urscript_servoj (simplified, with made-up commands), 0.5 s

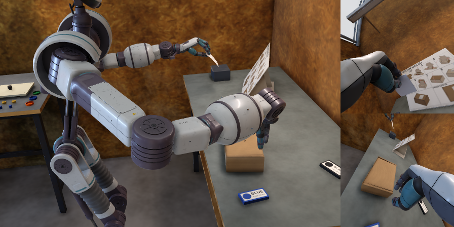R joints 82 56 -76 91 103 -58 -43, 715 -257 184, -1 0 -100, 36 93 0, 26, tips 21 35 153, 30 81 154, 6 81 154. L joints -7 53 24 100 125 -8 -66, 644 657 250, 82 -4 -57, -58 -2 -82, 0, tips 22 -48 152, 34 -65 154, 9 -68 154. Torso joints 541. Base. Camera 344 -1396 946, 2 88 -47, 100 -6 -7
right: servoj([1.4364, 0.9731, -1.3180, 1.5812, 1.7926, -1.0196, -0.7428])
right: rq_move(199)
right: set_thumb([0.021, 0.035, 0.153])
right: set_index([0.030, 0.081, 0.154])
right: set_middle([0.006, 0.081, 0.154])
left: servoj([-0.1308, 0.9292, 0.4272, 1.7380, 2.1831, -0.1349, -1.1549])
left: rq_move(255)
left: set_thumb([0.022, -0.048, 0.152])
left: set_index([0.034, -0.065, 0.154])
left: set_middle([0.009, -0.068, 0.154])
set_torso([0.541])
set_base([0.000, 0.000, 0.0000])

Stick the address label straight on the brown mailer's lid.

right: set_thumb([0.022, 0.035, 0.153])
left: servoj([-0.2015, 1.0942, 0.2040, 1.9792, 2.2720, 0.2639, -1.1491])
left: set_thumb([0.023, -0.051, 0.152])
left: set_index([0.033, -0.064, 0.154])
left: set_middle([0.009, -0.066, 0.153])
set_base([0.000, 0.000, 0.0002])
